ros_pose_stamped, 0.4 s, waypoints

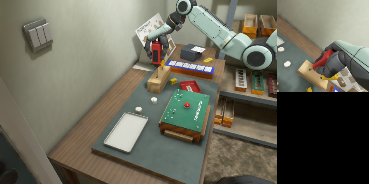R 519 490 221, 0 0 -100, 43 90 0, 35, tips 24 27 149, 30 81 150, 9 80 149, -14 52 67. Base. Camera -342 648 649, 80 -5 -60, -10 -99 -6
pose: {position: {x: 0.5191, y: 0.4901, z: 0.2213}, orientation: {x: 0.221, y: 0.975, z: -0.001, w: 0.002}}
gripper: {position: 0.0345}
thumb: {thumb_x: 0.0240, thumb_y: 0.0267, thumb_z: 0.1486}
index: {index_x: 0.0303, index_y: 0.0810, index_z: 0.1501}
middle: {middle_x: 0.0091, middle_y: 0.0797, middle_z: 0.1495}
ring: {ring_x: -0.0138, ring_y: 0.0521, ring_z: 0.0670}
base: {forward: 0.0000, left: 0.0000, turn_left: 0.000}

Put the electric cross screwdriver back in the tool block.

pose: {position: {x: 0.5196, y: 0.4908, z: 0.1840}, orientation: {x: 0.221, y: 0.975, z: 0.001, w: 0.003}}
gripper: {position: 0.0192}
thumb: {thumb_x: 0.0274, thumb_y: 0.0838, thumb_z: 0.1216}
index: {index_x: 0.0269, index_y: 0.0515, index_z: 0.1391}
middle: {middle_x: 0.0068, middle_y: 0.0529, middle_z: 0.1364}
ring: {ring_x: -0.0138, ring_y: 0.0522, ring_z: 0.0669}
base: {forward: 0.0002, left: 0.0000, turn_left: 0.000}
